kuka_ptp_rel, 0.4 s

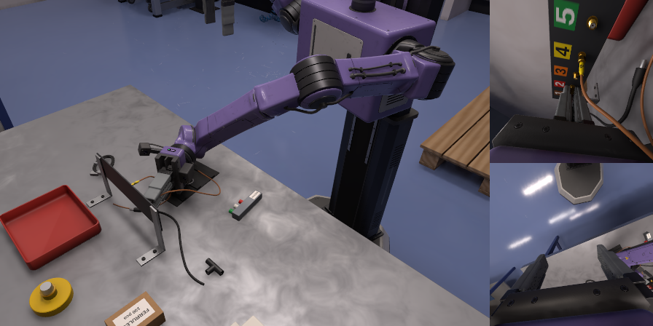R joints 154 42 61 107 97 118 -165, 393 -161 282, 0 0 -100, 0 100 0, 94. L joints 101 -5 37 61 -102 -108 -108, 719 164 78, 73 69 0, 0 0 -100, 8. Torso joints 666. Base. Camera 826 744 623, -38 -68 -63, -87 49 -1

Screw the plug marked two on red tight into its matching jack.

R: PTP_REL {A1 0.00, A2 0.06, A3 -0.03, A4 0.01, A5 -0.02, A6 0.00, A7 -0.04}
L: PTP_REL {A1 -0.08, A2 -0.21, A3 -0.02, A4 -0.26, A5 0.01, A6 0.12, A7 -0.22}
L: GRIP(22.5)
